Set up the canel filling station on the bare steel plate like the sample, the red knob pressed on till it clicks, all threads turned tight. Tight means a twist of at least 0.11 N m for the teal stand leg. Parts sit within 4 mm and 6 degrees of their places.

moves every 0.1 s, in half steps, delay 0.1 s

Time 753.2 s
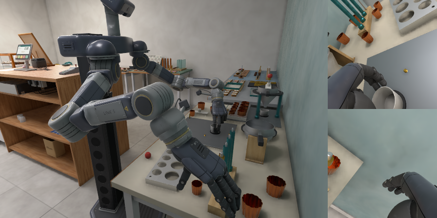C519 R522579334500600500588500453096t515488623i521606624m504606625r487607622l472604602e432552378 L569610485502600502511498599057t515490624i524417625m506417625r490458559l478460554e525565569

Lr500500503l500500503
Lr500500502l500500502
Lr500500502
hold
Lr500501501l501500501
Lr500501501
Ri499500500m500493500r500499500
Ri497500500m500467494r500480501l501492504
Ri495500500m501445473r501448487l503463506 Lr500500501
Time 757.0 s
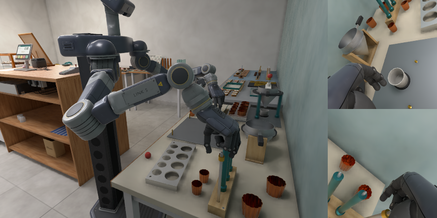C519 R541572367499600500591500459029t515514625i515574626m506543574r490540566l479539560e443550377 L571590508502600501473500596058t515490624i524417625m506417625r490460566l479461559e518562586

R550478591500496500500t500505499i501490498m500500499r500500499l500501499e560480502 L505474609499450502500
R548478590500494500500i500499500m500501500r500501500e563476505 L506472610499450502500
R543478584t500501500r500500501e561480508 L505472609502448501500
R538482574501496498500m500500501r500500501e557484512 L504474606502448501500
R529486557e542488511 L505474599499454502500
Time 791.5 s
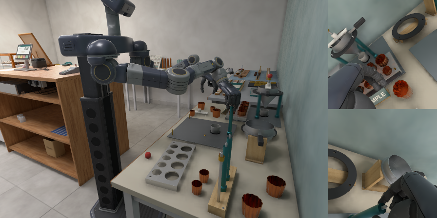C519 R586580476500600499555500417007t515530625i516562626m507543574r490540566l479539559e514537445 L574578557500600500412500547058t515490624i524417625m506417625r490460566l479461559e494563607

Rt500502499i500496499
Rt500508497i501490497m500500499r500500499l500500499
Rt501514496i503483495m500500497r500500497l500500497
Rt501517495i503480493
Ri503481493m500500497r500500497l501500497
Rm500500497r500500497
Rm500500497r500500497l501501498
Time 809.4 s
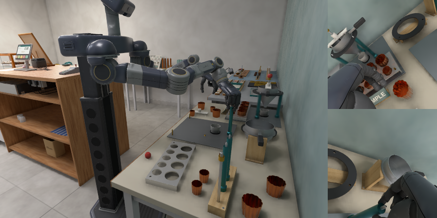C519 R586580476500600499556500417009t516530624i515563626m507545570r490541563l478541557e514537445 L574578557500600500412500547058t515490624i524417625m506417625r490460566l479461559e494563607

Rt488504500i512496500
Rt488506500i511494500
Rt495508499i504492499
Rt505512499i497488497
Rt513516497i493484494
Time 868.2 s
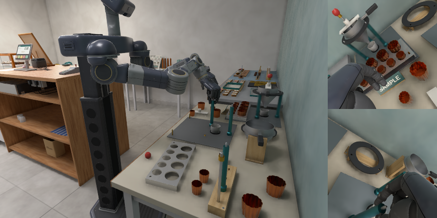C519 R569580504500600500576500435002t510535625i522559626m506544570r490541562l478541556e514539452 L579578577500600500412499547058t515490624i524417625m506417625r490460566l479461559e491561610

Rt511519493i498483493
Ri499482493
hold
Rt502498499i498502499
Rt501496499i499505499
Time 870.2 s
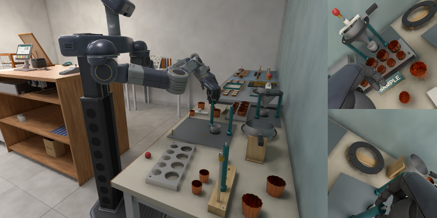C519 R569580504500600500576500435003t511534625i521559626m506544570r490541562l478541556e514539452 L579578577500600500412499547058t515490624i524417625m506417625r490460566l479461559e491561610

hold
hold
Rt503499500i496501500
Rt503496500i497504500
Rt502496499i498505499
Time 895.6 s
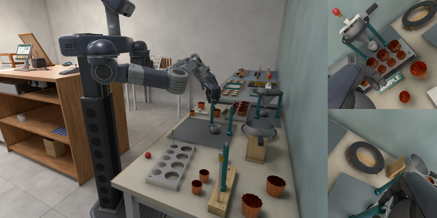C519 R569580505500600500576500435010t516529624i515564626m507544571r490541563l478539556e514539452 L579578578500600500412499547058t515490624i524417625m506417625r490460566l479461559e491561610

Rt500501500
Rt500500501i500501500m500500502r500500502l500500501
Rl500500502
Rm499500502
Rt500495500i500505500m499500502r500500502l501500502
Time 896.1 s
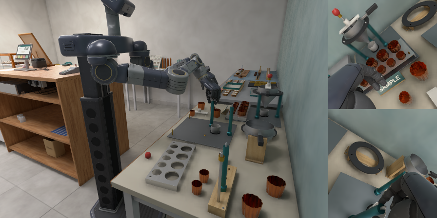C519 R569580504500600500576500435011t515528625i515565626m507544572r490541565l478539557e514539452 L579578577500600500412499547058t515490624i524417625m506417625r490460566l479461559e491561610

Rl501500502
Rm500500501
hold
hold
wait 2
R497480497
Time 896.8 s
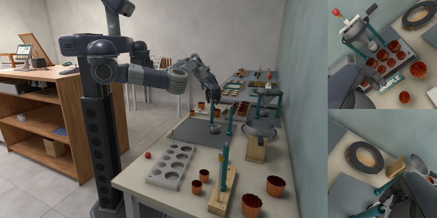C519 R569580504500600500576500435018t515523625i515569626m506544574r491540566l479539560e514539452 L579578577500600500412499547058t515490624i524417625m506417625r490460566l479461559e491561610

R497458497
R498434493e506462499
R498424483t500499500i500502500e506456492
R500442446500498500500e504474454
R502472409500494500500e500498420
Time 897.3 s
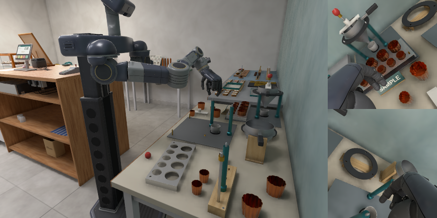C519 R569566502500600500576500435019t515523625i515570626m506544574r491540566l479539560e515532451 L579578578500600500412500547058t515490624i524417625m506417625r490460566l479461559e491561610

R504490390500494500500e491512403
R505498389500494500500e484512405
R504500390500494500500e477512407
R503500392500494500500e472508411
R501498390500494500500e465508413
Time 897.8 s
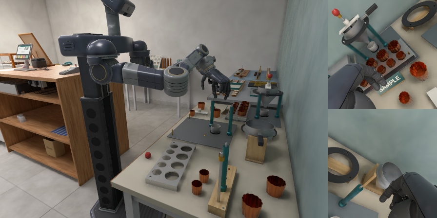C519 R570564472500600500579500439020t515523625i515571626m506544574r491540566l479539560e511534425 L579578577500600500412499547058t515490624i524417625m506417625r490460566l479461559e491561610

R498500388500494500500e460512419
R494500390500494500500e453512421
R490500392500494500500e449508426
R485500391500494500500e442510428
R480500391500496500500e441514437
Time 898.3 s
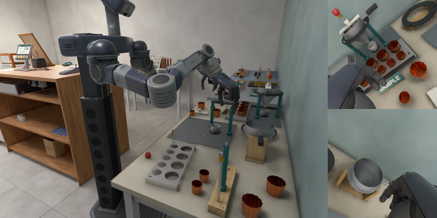C519 R569564442500600500583500444020t515523625i515571626m506544574r491540566l479539560e499537402 L579578577500600500412499547058t515490624i524417625m506417625r490460566l479461559e491561610

R476500393500496500500e435514440
R473500393500494500500e433514446
R469498392500494500500e428514449
R464500394500494500500e426514455
R462500397498494499500e426510461
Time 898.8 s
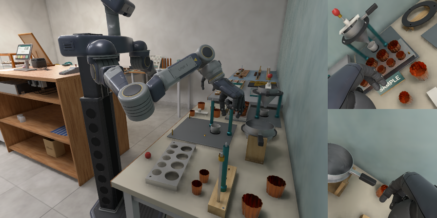C519 R562564413500600500586500448020t515523625i515571626m506544574r491540566l479539560e480541386 L579578577500600500412499547058t515490624i524417625m506417625r490460566l479461559e491561610

R458500399498494499500
R456498398500494500500
R457500401500494500500
R462500407500496500500e440506485
R466500418500496500500e452500490
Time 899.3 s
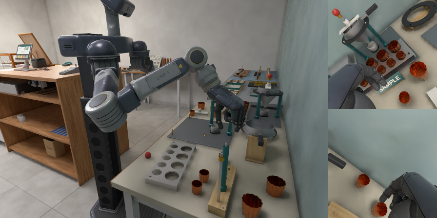C519 R551565385500600500589500454020t515523625i515571626m506544574r491540566l479539560e459545378 L579578577500600500412499547058t515490624i524417625m506417625r490460566l479461559e491561610

R473500437e467502494
R481500459500498500500
R489498481
hold
hold
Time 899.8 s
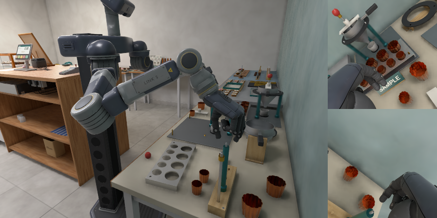C519 R545565373500600500590500456020t515523625i515571626m506544574r491540566l479539560e450545376 L579578577500600501412499547058t515490624i524417625m506417625r490460566l479461559e491561610

hold
hold
hold
R499500502
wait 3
R499510502
R497522503
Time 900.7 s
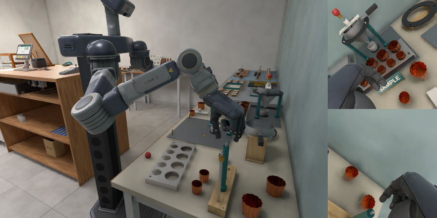C519 R546565373500600500590500455020t515523625i515571626m506544574r491540566l479539560e450545376 L579578577500600501412499547058t515490624i524417625m506417625r490460566l479461559e491561610

R497532500
R497536500t500506500i500495500
R497532500500498500500i500494500
R497524500t500506500i500494500
R498512499t500505500i500494500
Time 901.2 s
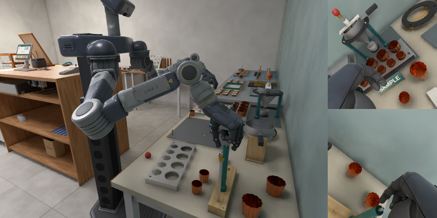C519 R546573374500600500590500456014t515527625i516568626m506544574r491540566l479539560e449551378 L579578577500600501412499547058t515490624i524417625m506417625r490460566l479461559e491561610

Rt500505500i500494500
Rt500505500i500493500
Rt499501500
R497500500t501511496i502488496m500500499r500500499l500500499
Rt502523491i504479490m500500497r500500497l500500497
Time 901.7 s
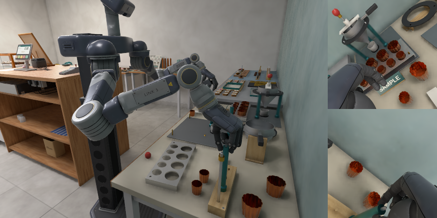C519 R546575373500600500590500456006t515531625i515561627m506544574r491540566l479539560e449552378 L579578577500600501412499547058t515490624i524417625m506417625r490460566l479461559e491561610

Rt504531486i506472486
Rt503530487i505473487m500500497r499500497l501500497
Ri505472487m500500497r499500497l501501498
Rm500500497r500500497l501501498
R497488503m500500497r500500497l500500498
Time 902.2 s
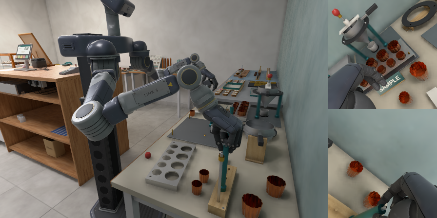C519 R546575373500600500590500456003t515533624i516560625m506544570r490540562l479540556e448552378 L579578577500600501412499547058t515490624i524417625m506417625r490460566l479461559e491561610

R497472503e508478493
R501468521500496500500m500500497r500501497l500500498
R501478552500490500500
R502490584500484500500t504528488m500500497r500501498l500501498
R504498601500480500500e522502505
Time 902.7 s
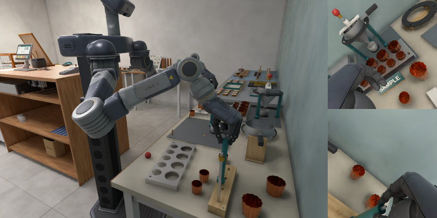C519 R546570379500600500591500459003t515534624i517560626m506544566r490541558l479540553e450549377 L579578577500600501412499547058t515490624i524417625m506417625r490460566l479461559e491561610

R504502606500480500500m500501498r500501498l500501499e529498505
R504502606500480500500e537500509
R504502606500480500500e540504511
R504502606500478500500e546502514
R504504606500478500500e549500516
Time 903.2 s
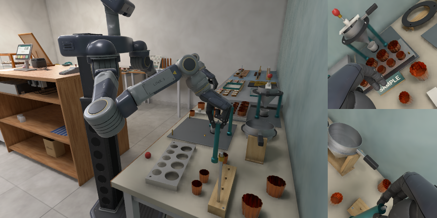C519 R548571407500600500597500477004t515534624i517560626m506545563r490542556l478541551e458550379 L579578577500600501412499547058t515490624i524417625m506417625r490460566l479461559e491561610

R504502606502480501500e553496517
R504502606502480501500e556498522
R504502606500478500500e558498526
R504502606501478498500e559494529
R504502606501480498500t505528488m500500499r499501500
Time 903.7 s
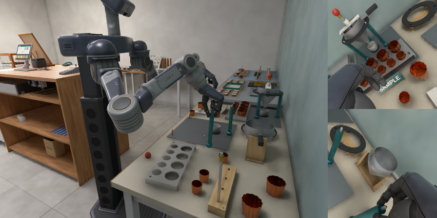C519 R550572437500600499600500498004t515534624i517560626m506545563r490542556l478541551e473549385 L579578577500600501412499547058t515490624i524417625m506417625r490460566l479461559e491561610

R504502606500480500500
R503502605500480500500
R503502598501480498500e556490548
R502504589501482498500e549490545
R502510568500486500500e535498536
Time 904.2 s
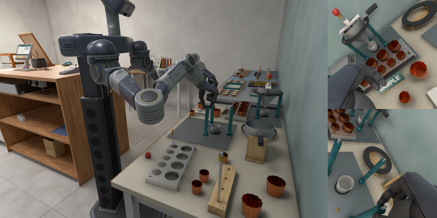C519 R552573466500600499599500517004t516534624i517560626m506545562r490543556l478541551e490547396 L579578577500600500412499547058t515490624i524417625m506417625r490460566l479461559e491561610

R500520536e515510523
R498520512503498500500e499512504
R497510500e496508499
hold
hold
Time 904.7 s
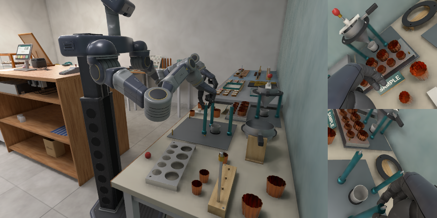C519 R553577476500600500597500523004t516534624i517560626m506545562r490543556l478541551e494548401 L579578577500600500412499547058t515490624i524417625m506417625r490460566l479461559e491561610

hold
hold
hold
hold
hold
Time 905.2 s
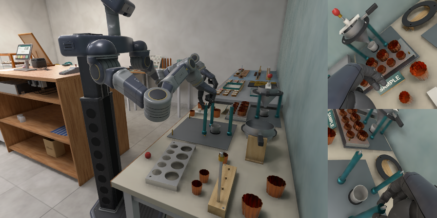C519 R553577476500600500597500523004t516534624i517560626m506545562r490543556l478541551e494548401 L579578577500600500412499547058t515490624i524417625m506417625r490460566l479461559e491561610

R497498497
R497498495
hold
hold
hold
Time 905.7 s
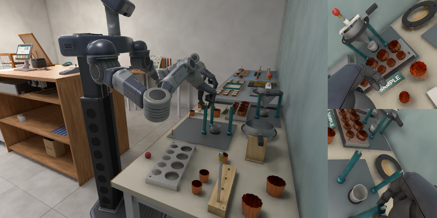C519 R553577475500600500597500523004t516534624i517560626m506545562r490543556l478541551e494549401 L579578577500600500412499547058t515490624i524417625m506417625r490460566l479461559e491561610

R501502498
R506506499
R504504498
hold
R498504499t505528488
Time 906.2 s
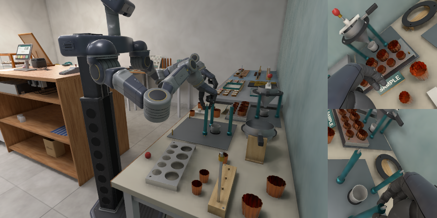C519 R554578475500600500597500523004t516534624i517560626m506545562r490543556l478541551e494549401 L579578577500600500412499547058t515490624i524417625m506417625r490460566l479461559e491561610

R496510499
R494506498
R494502498498506499500
R496502499500534500500
R496502499500564500500
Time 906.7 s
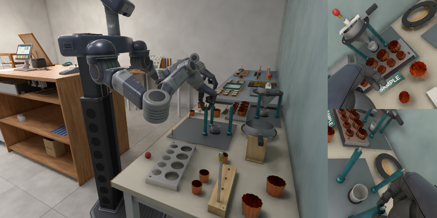C519 R554579475500600500598500522004t517533624i517559625m506545562r490543556l478541551e493550401 L579578577500600500412499547058t515490624i524417625m506417625r490460566l479461559e491561610

R496502499500578500500e541494554
R496502499500576500500
R497498500499548502500
R497494500499518502500
R498490499
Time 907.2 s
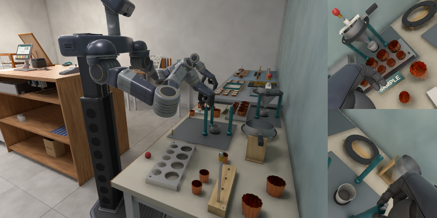C519 R553579475500600500594500465004t517533624i517559625m506545562r490543556l478541551e502549413 L579578577500600500412499547058t515490624i524417625m506417625r490460566l479461559e491561610

R497486497
hold
R497486500
hold
hold
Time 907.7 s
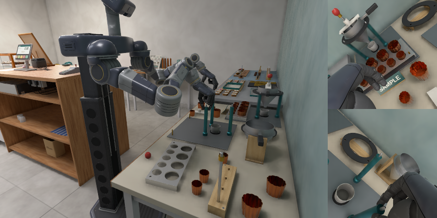C519 R553579475499600499593501464004t517533624i517559626m506545562r490543556l478541551e503549414 L579578577500600500412499547058t515490624i524417625m506417625r490460566l479461559e491561610

R497494500
R497500500
R496502499
hold
R498500499
hold
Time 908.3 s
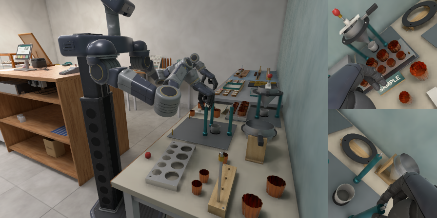C519 R553579475500600500593500464004t517533624i517559626m506545562r490543556l478541551e502549414 L579578577500600500412500547058t515490624i524417625m506417625r490460566l479461559e491561610

Rt502516495i502484494m500500501
Rt500502499i500499499m500500502r500500501l500500501
Rt500495500i500505500r500499502l500499502
Rt497496500i503504500m500500502r500499503
Rt492499500i508501500m500500502l501499502
Rt489504500i511496500m500499502r500500502l501500502
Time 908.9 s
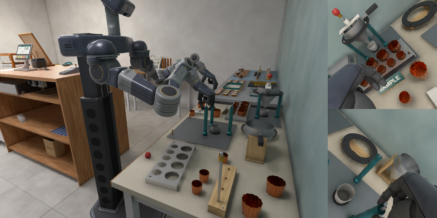C519 R553579475500600500593500464010t516529624i518563625m506545564r490542558l478541553e502549414 L579578577500600500412499547058t515490624i524417625m506417625r490460566l479461559e491561610

Rt489506500i509494500m500500502
Rt496508499i503493499m500500502r500500501
Rt505512499i496489497r500500501l500500501
Rt512516497i492484495
Rt515511498m500500501r500500501
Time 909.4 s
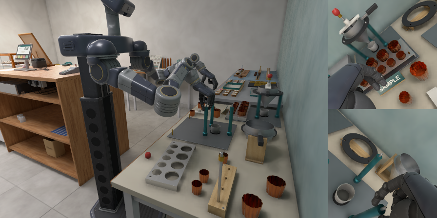C519 R553579475500600500593500464000t505537624i528555625m506545568r490542561l478540555e502549414 L579578577500600500412499547058t515490624i524417625m506417625r490460566l479461559e491561610

Ri494487495
Rt515512497l501500501
Rt514514495i494486493
Rt514515494
Rt513517493i495484492
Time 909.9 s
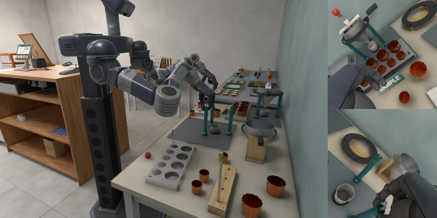C519 R553579475500600500593500464001t509535625i525556626m506545568r490542562l479540556e502549414 L579578577500600500412499547058t515490624i524417625m506417625r490460566l479461559e491561610

hold
Rt511520493r500500501
Ri499481493
Rt506501500i496500500m500500501
Rt506498500i496503500
